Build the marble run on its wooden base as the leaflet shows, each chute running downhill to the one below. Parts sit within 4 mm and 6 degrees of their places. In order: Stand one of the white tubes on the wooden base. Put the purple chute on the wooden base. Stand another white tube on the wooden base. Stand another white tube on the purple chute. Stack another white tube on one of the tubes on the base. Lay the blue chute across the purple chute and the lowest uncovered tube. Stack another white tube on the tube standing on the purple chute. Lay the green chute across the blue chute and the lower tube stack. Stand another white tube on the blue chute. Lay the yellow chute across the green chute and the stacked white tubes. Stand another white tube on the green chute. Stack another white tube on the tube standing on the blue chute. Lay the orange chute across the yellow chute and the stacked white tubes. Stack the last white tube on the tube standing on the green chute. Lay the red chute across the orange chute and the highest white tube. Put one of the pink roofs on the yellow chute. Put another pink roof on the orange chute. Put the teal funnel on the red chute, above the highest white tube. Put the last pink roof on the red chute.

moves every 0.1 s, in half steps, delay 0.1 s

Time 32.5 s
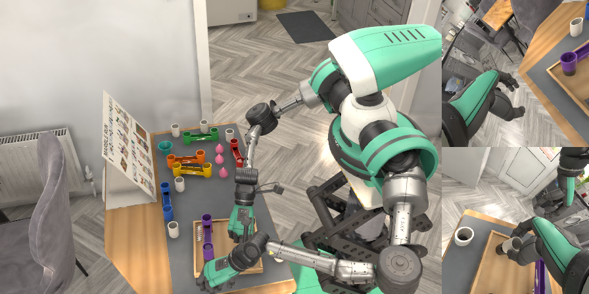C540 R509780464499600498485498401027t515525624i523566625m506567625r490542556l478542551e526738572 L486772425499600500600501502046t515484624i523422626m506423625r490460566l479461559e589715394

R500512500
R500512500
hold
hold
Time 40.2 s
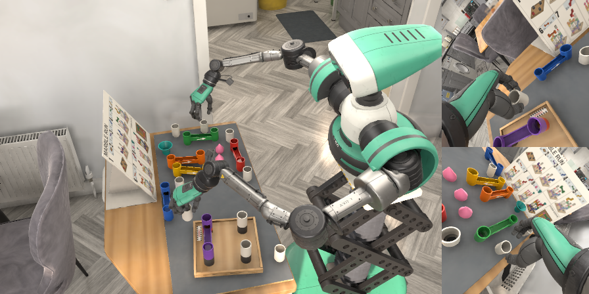C540 R467779637501600499426500433046t515516624i524577625m506577625r490540566l479539559e562710639 L463765493499600501600501501027t515476624i524435625m506433625r490459557l478459552e547721430

L567446497r500499499l500499499
L551472499
L533496499
L519514500
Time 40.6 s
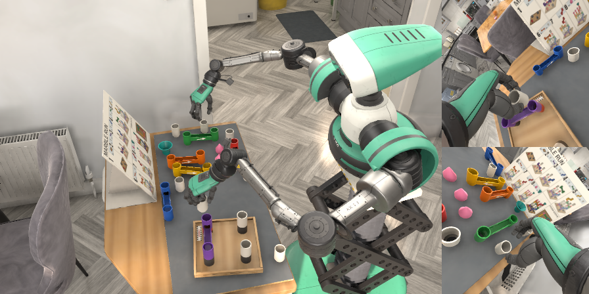C540 R467779637501600499426500433046t515516624i524577625m506577625r490540566l479539559e562710639 L474758493500600500600500501027t515476624i524435625m506433625r490458556l478458551e550720424

L508518499
L503514501
hold
hold
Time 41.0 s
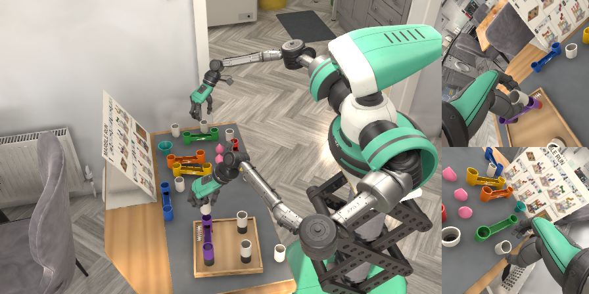C540 R467779637501600499426500433046t515516624i524577625m506577625r490540566l479539559e562710639 L475761493500600500600500501027t515476624i524435625m506433625r490458556l478458551e551721424

hold
R499516498e495498498 L500512500498500501500
R501532496 L498526501
R499546496 L499532503
R502552499t500503500i500497500m500497500 L500526500
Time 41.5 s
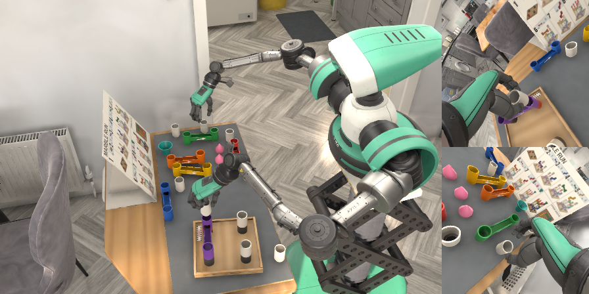C540 R467784636501600499426500433046t515516624i524577625m506577625r490540566l479539559e560711638 L475764493500600499600500501027t515476624i524435625m506433625r490458556l478458551e551722425

R502544499t500505500i500495500m500495500 L502520499e502502499
R500528500t500505500 L502518499
R499514498t500505500i500495500m500495500 L500514500
Rt500504500i500495500m500495500 L502514499
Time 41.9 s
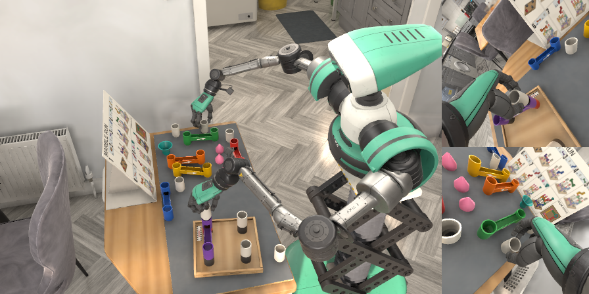C540 R467792636501600499426500433037t515521624i524573625m506572625r490540566l479539559e559714637 L475769493500600499600500501027t515476624i524435625m506433625r490458556l478458551e551723425

Rt500504500i500495500m500495500 L500510500
Rt500504500i500495500m500495500 L500508500
Rt500499500i500498500m501500500 L500506500
Rt500509498i499496499m500496498r500500499
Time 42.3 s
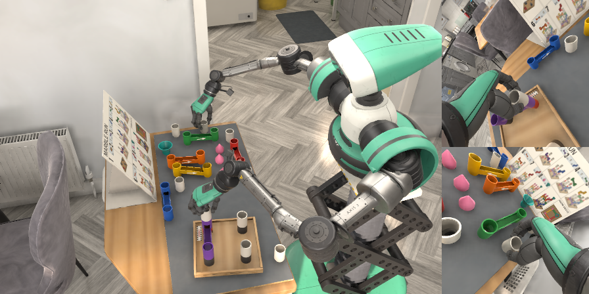C540 R467792636501600499426500433030t515523625i524568626m506568626r490540566l479539559e559714637 L475770493500600499600500501027t515476624i524435625m506433625r490458556l478458551e551724425

Rt501520495i499492498m500492497r500500497l500500497
R500500500t502527491i498489496m499488495
Rt502525492r500500497l501500497
Rt502525492i498487496m500487495r500500497l501501498
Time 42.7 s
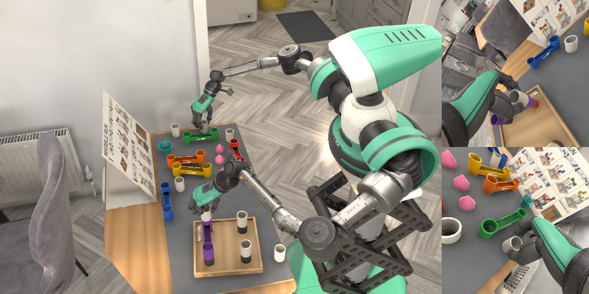C540 R467792636501600499426500433027t515526624i524567625m506567625r490540563l478539557e559714637 L475770493500600499600500501027t515476624i524435625m506433625r490458556l478458551e551724425

R500496500l501501498 Lt502481495i499509498m500509497r500499500
R500486500r500500497l500500498 Lt501493499i500503499m500503499r500499500
R501470497r500501497l500500498 L502502499t500501500i500499500m500499500r500501500
R504446488498500501500 Lt500501500i500499500m500499500r500501500
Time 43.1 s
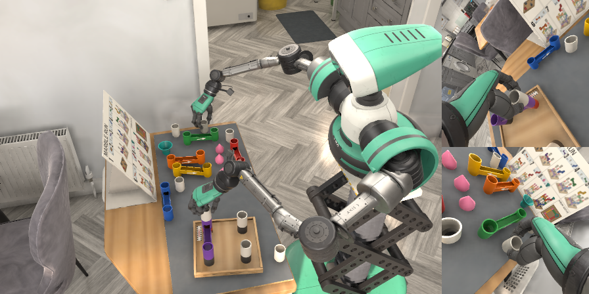C540 R467790636501600499426500433027t515526624i524567625m507567625r490540560l479540554e559712637 L475770493500600499600500501028t515476624i524434625m506433625r490457556l478458551e551724425

R507424472r500501497l500501498 L500500500t500502500i499498500m500498500
R513418447 Lt500502500i500498500m500498500
R520422425 L502496499t500505500i500493500m500494500r500500501l500501501
R525434408r500501499l500501499 L502486499t500506500i500492500m500493500r500502503
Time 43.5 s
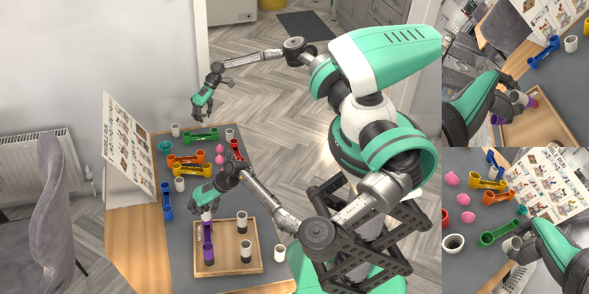C540 R469776628500600499426499433027t515526624i524567625m507567625r490541557l478541552e566703641 L475770493500600499600500501033t515479624i524432625m506430625r490458556l478458551e551724425

R526444400 L501472497t500504500i500493500r500501506l500501504
R527456393 L505460496t500501500l501503505
R527462393r500501499 L514454491500502500500t500501500i500498500m500498500r500500503l501502506
R529466390 L534464477500514500500r500500502
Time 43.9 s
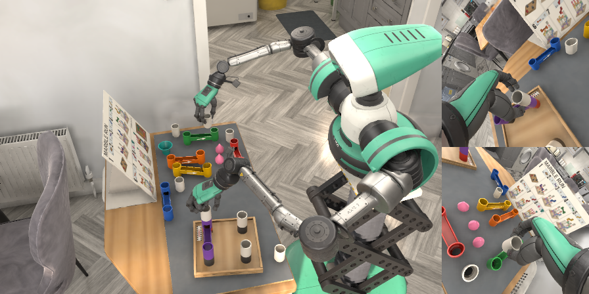C540 R475765608500600499426500433027t515526624i524567625m507567625r490542556l478542551e571697643 L476765493500600499600500501044t515483624i524424625m506424625r490459562l478460555e551722423

R529470390 L554482462500526500500r500500502l500500503
R529474386 L566496453500534500500e560488425
R529478386 L568504452500538500500r500500502
R529482386 L566508453499540498500r500500502
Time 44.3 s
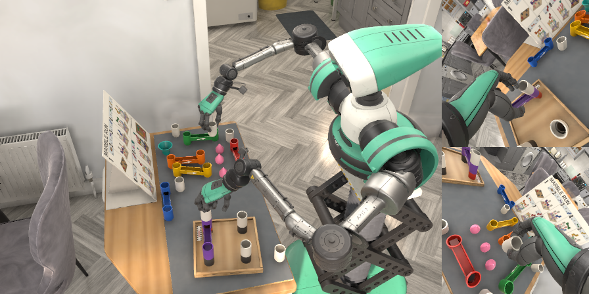C540 R481759586500600499426500433027t515526624i524567625m507567625r490542556l478542551e570697642 L486761485499600499599501483046t515484624i524423625m506423625r490459564l478461559e563719410

R528484388 L566510453501540497500
R528486388 L564510454501540497500
R530486387 L566512453502540499500
R531490385e441552472 L566512453500540500500
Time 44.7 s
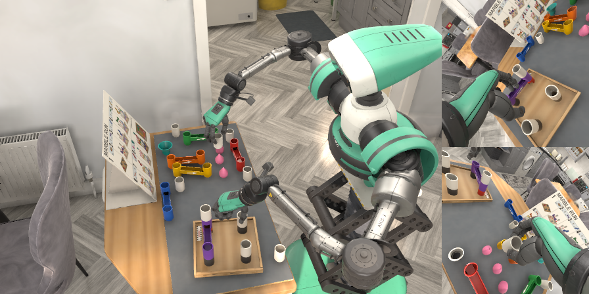C540 R487756563500600499426500433027t515526624i524567625m507567625r490542556l478542551e563705640 L500763476499600500590500456046t515484624i524423625m506422625r490459566l478461559e579717398

R529490386 L566514453499540498500
R529492386 L566516453499540498500
R529496386 L564516454501540497500
R529498386 L567516455501540497500
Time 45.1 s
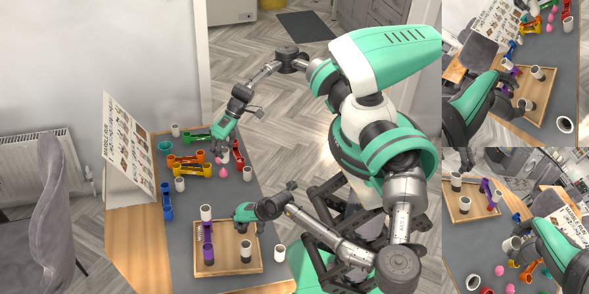C540 R493754540500600499425500433027t515526624i524567625m507567625r490542556l478542551e548717630 L513766467499600500575501433046t515484624i524423625m506422625r490459566l478461559e594712392

R532498387 L566516453501542497500
R532500387 L566516453501542497500
R530502387e434538405 L564516454499540498500
R528506388e441530400 L561516457499536498500
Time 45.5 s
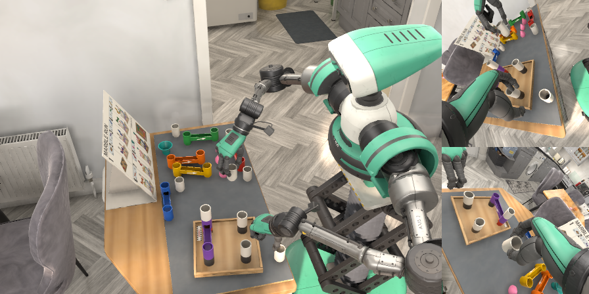C540 R500754517500600499425500434027t515526624i524567625m507567625r490542556l478542551e534728612 L527769458499600501553501415046t515484624i524423625m506422625r490459566l478461559e608707390

R527510393e452526400 L556516461499530498500
R525518410e470524415 L542512470501520497500
R520526436e485520440 L527508480
R509528467 L514504491
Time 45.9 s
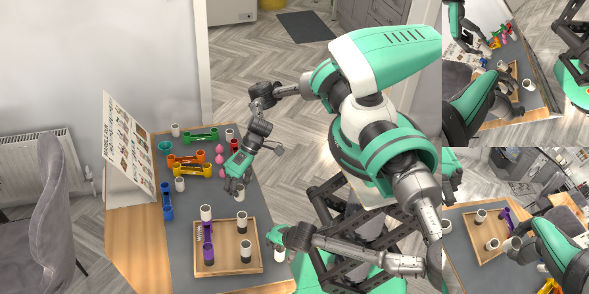C540 R505757497500600500425500434027t515526624i524567625m507567625r490542556l478542551e527732595 L537772451499600501536501407046t515484624i524423625m506422625r490459566l478461559e615703390

R503526490 L504500499500502500500
R500516500
R501506502
hold
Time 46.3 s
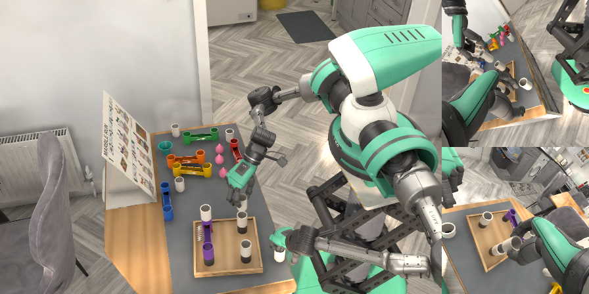C540 R506761494500600499425500434027t515526624i524567625m507567625r490542556l478542551e528734594 L537772450499600501535501406046t515484624i524423625m506422625r490459566l478461559e615703390

R500498500500502500500t503525492
hold
L500500500
R501502502
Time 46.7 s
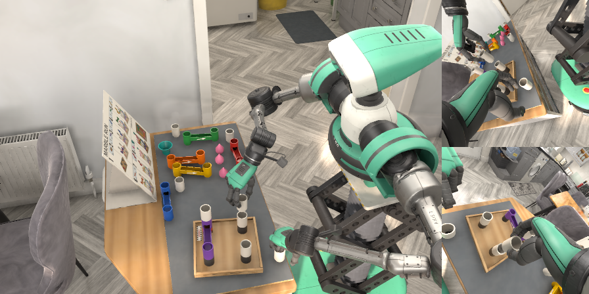C540 R506761494500600499425500434027t516526624i524567625m507567625r490542556l478542551e528734594 L537772450500600501536501407046t515484624i524423625m506422625r490459566l478461559e615703390

R501512502
R500524500
R500530500
R500528500
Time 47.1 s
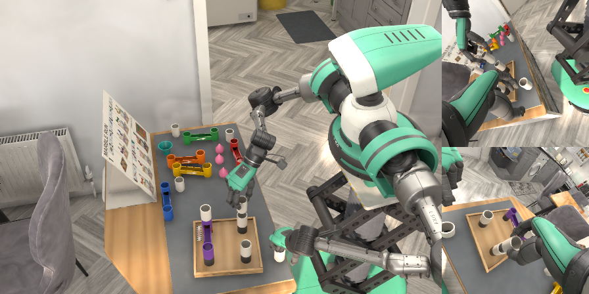C540 R506765494500600499425500434027t516526624i524567625m507567625r490542556l478542551e529736595 L537772450500600501536501407046t515484624i524423625m506422625r490459566l478461559e615703390

R501522502
R500518500
R500516500
R500512500
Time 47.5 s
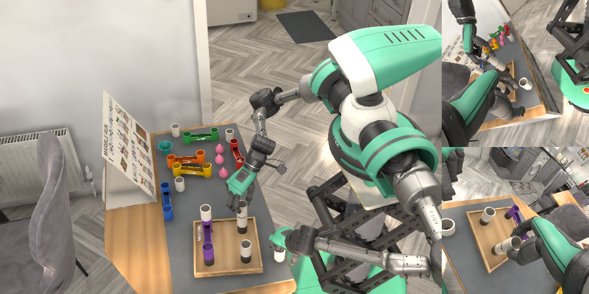C540 R506769494500600499425500434027t516526624i524567625m507567625r490542556l478542551e530737595 L537772450500600501536501407046t515484624i524423625m506422625r490459566l478461559e615703390

R500510500
R500508500
R502506499
hold
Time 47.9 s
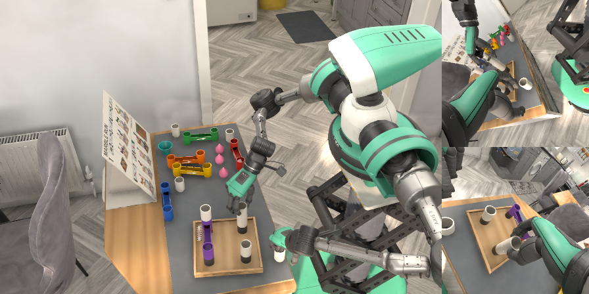C540 R506771494500600499425499434027t516526624i524567625m507567625r490542556l478542551e530738596 L538772450500600501536501407046t515484624i524423625m506422625r490459566l478461559e615703390

hold
Rt501513497i499494499m499494498
R500502500t501500500i500499500m500499500
Rt500499500i500501500m500501500
Rt500499500i500502500m501502500
R503500501t500499500i500502500m500502500
R503496501t500498500i500503500m500503500
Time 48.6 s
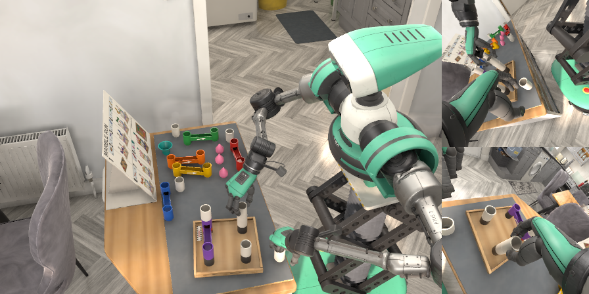C540 R506771494500600499425500434031t516523624i524569625m507569625r490542556l478542551e530738596 L537772450500600501536501407046t515484624i524423625m506422625r490459566l478461559e615703390

R500484500t499493500i500507500m500508500r500500503l501498502
R497472499t499494500m500507500r500499504l500499503
R492460503t499496500i500504500r500498507l501498506
R480454509500502500500m500501500
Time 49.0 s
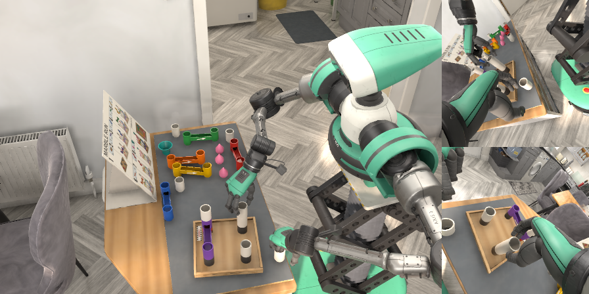C540 R506767494500600499425500434044t516518624i524576625m506576625r490542559l478540553e529736595 L537772450500600501536501407046t515484624i524423625m506422625r490459566l478461559e615703390

R451462524500508500500r500500504l500500503e489474510
R424478536500514500500r500500502l500500502e493474517
R404492545500520500500r500500502l500500502
R397498550500524500500t500503500i500497500m500498500r500499502 L500500500
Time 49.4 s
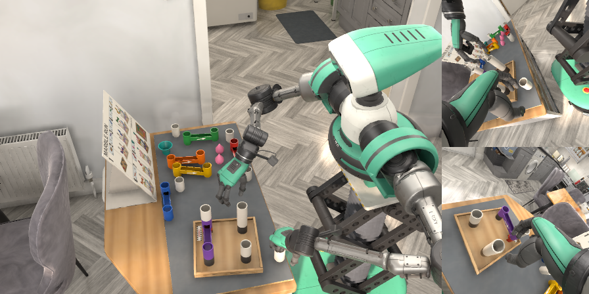C540 R494761499500600499421500439045t515517624i524576625m506577625r490541564l478540558e528732598 L537772450500600501536501407046t515484624i524423625m506422625r490459566l478461559e615703390

R397504550500526500500t500504500i499498500m500499500
R397508550500526500500t500512498i499495499m500495499r500500499l500500499
R395512550501524502500t500501500i500499500m500499500r500500501l500500501
R395516550501524502500t500508498i500495499m500495499r500500499l500500499
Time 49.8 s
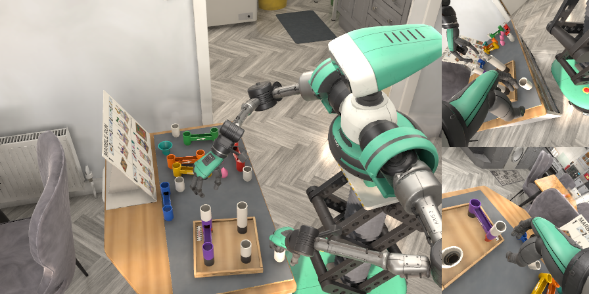C540 R473762509501600499411501454034t515524624i523573625m506574625r490540565l478539559e527730598 L537772450500600501536501407046t515484624i524423625m506422625r490459566l478461559e615703390

R397520550501524502500t500495501i500501501m500500501r500500501l500500501
R399526549501526502500e488492483
R402532548501526502500e487492477
R407538544501524502500
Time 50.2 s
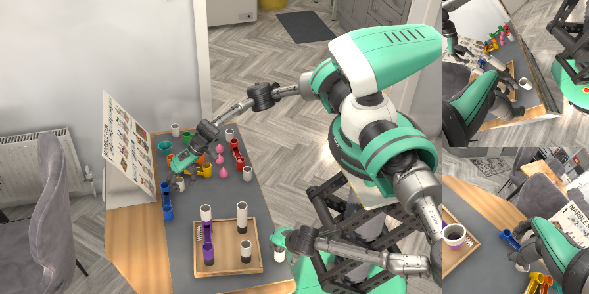C540 R452767519501600499404501471036t515521624i523573626m506573625r490540566l478539559e525729595 L537772450500600501536501407046t515484624i524423625m506422625r490459566l478461559e615703390

R425544535501518502500
R447550525501512502500
R472542512
R491530503
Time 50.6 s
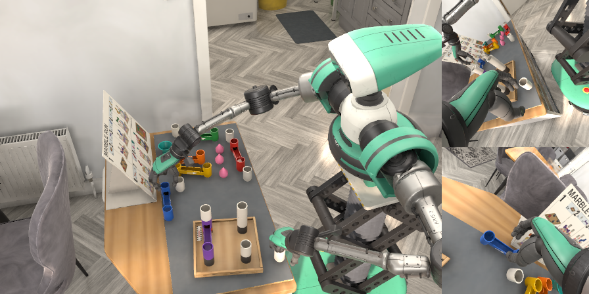C540 R438776525502600500402501482038t515520624i523573626m506573625r490540566l478539560e524730589 L537772450500600501536501407046t515484624i524423625m506422625r490459566l478461559e615703390

R499514498
hold
R500500500
hold
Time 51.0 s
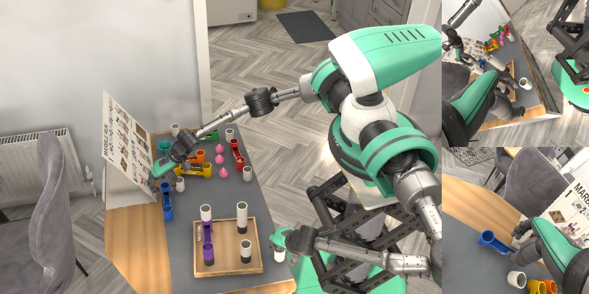C540 R437779525501600500402501482038t515520624i523573626m506573625r490540566l478539560e524730588 L537772450500600501536501407046t515484624i524423625m506422625r490459566l478461559e615703390

R500502500
R499514498
R501530497
R501546497
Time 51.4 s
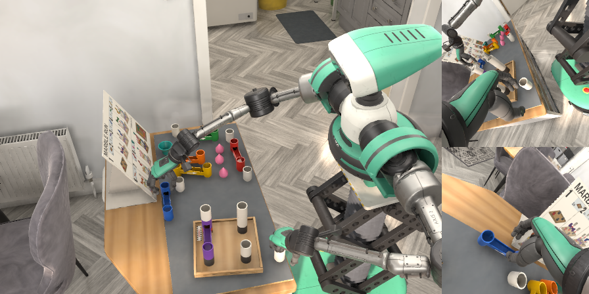C540 R437781525501600500402501482038t515520624i523573626m506573625r490540566l478539560e524732588 L537772450500600501536501407046t515484624i524423625m506422625r490459566l478461559e615703390

R500554500498500501500
R500554500
R500544500t500503500i500496500m500497500
R500530500t500506500i500494500m500495500
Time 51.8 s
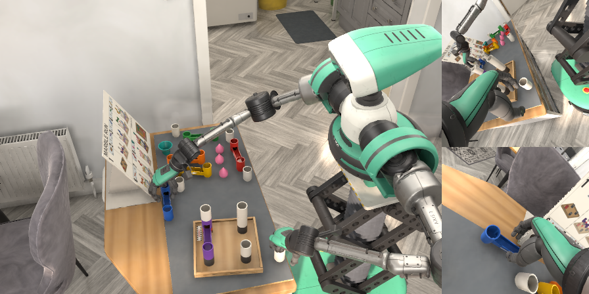C540 R437791525501600499402500482038t515520624i523573626m506573625r490540566l478539560e526735586 L537772450500600501536501407046t515484624i524423625m506422625r490459566l478461559e615703390

R501520502i500494500m500495500
Rt500505500i500494500m500494500
Rt500504500i500494500m500494500
Rt500504500i500494500m500494500
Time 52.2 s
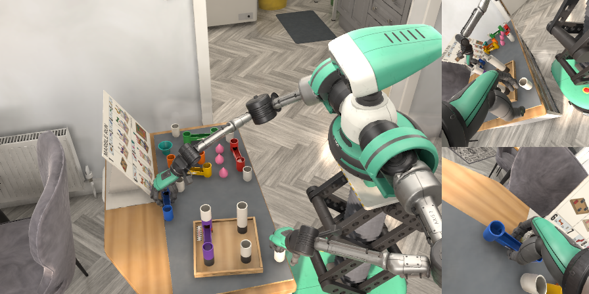C540 R437795525501600499402500482025t515526624i523566626m506566626r490540566l478539560e526736585 L537772450500600501536501407046t515484624i524423625m506422625r490459566l478461559e615703390

R500500500t499500500i500499500m500494500
Rt500510497i500495498m500496498r500500499l501500499
Rt501520494i499491497m499493496r500500497l501500497
Rt503528490i498487495m499490494
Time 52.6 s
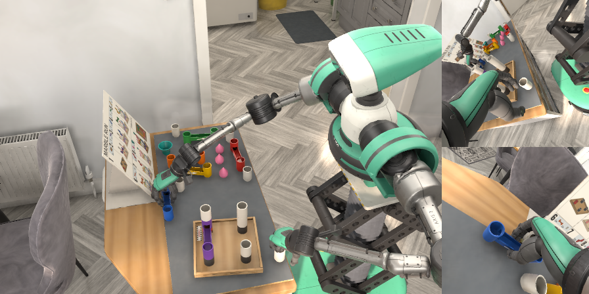C540 R437795525500600499402500482022t515526624i524563626m507563626r490540565l479539559e526736585 L537772450500600501536501407046t515484624i524423625m506422625r490459566l478461559e615703390

Rt503526491m499489495r500500497
Rt503526491i498486495m499488495r500500497l500500498
Rl500500498
R500498500r500500497l501501498
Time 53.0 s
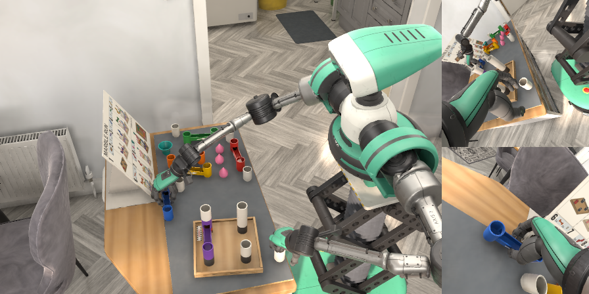C540 R437795525501600499402500482020t515528624i524563625m506563625r490540561l479540556e526736585 L537772450500600501536501407046t515484624i524423625m506422625r490459566l478461559e615703390

R500486500m500488495r500500497l501501498
R502470499
R503442497r499501497l500500498e492478518
R506420494500498500500
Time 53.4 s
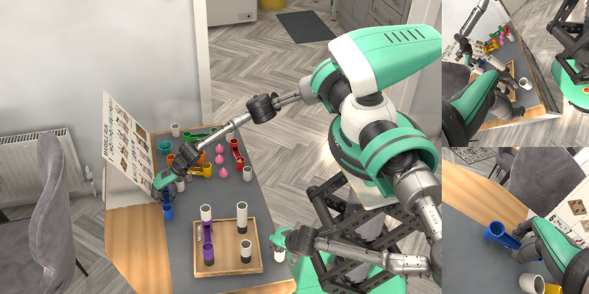C540 R437791525501600499402500482020t515528624i524563625m506563625r491540559l479540553e525734587 L537772450500600501536501407046t515484624i524423625m506422625r490459566l478461559e615703390

R512406487500486500500l500500498
R520406478500472500500
R529414468500464500500
R533422463502460499500r500502499l500501499
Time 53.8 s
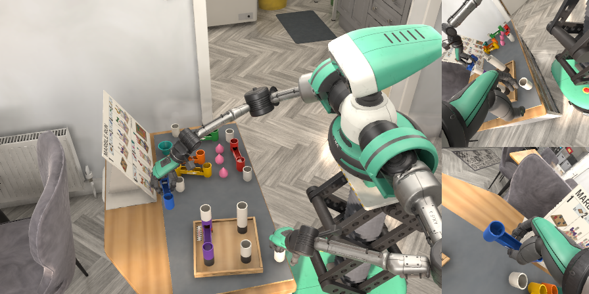C540 R440773522500600499405499469020t515528624i524563625m506563625r490541557l479541552e524729591 L537772450500600501536501407046t515484624i524423625m506422625r490459566l478461559e615703390

R540434456501460497500
R544442450499460498500
R550452444499460498500
R553456441500458500500e492484490
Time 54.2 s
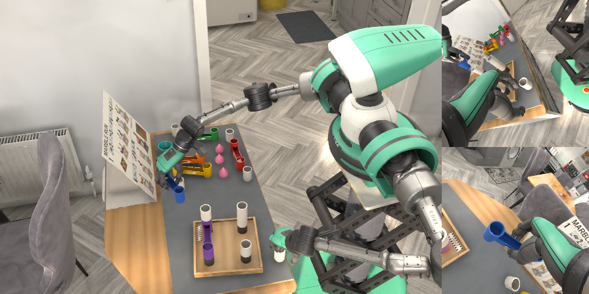C540 R449760513500600499417500444020t515528624i524563625m506563625r490542556l478542551e522726591 L537772450500600501536501407046t515484624i524423625m506422625r490459566l478461559e615703390

R554466438500458500500e491486486
R556472436500460500500
R557482435499460498500
R557484433499460498500
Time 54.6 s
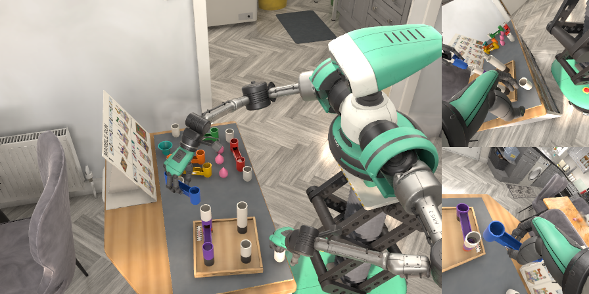C540 R460754500500600500437500423020t515528624i524563625m506563625r490542556l478542551e521724587 L538772450500600501535501407046t515484624i524423625m506422625r490459566l478461559e615703390

R557490435499460498500
R559494432500460500500
R559500434500460500500
R559502434500460500500
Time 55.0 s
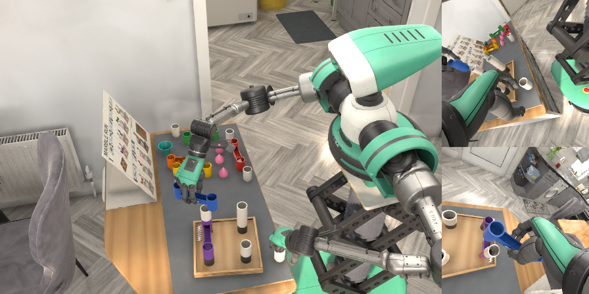C540 R472752487500600500461500408020t515528624i524563625m506563625r490542556l478542551e520724580 L537772450500600501536501407046t515484624i524423625m506422625r490459566l478461559e615703390

R557508435499460498500t504526491
R557510433500460500500
R557516435500460500500
R556522437500462500500e501502451
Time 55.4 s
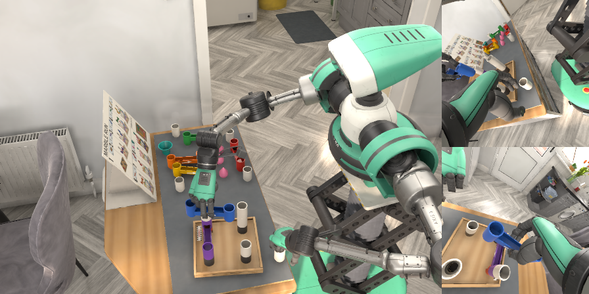C540 R484754473500600500489500401020t515528624i524563625m506563625r490542556l478542551e520725570 L537772450500600501536501407046t515484624i524423625m506422625r490459566l478461559e615703390

R549532446499472498500
R536536459498482501500
R520536478
R506528494
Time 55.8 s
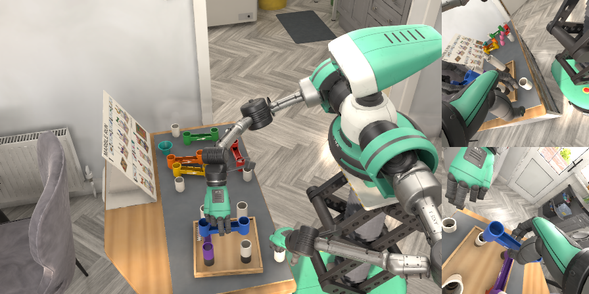C540 R493760463500600500507500400020t516528624i524563625m506563625r490542556l478542551e521728563 L537772450500600501536501407046t515484624i524423625m506422625r490459566l478461559e615703390

R502516499
hold
hold
hold
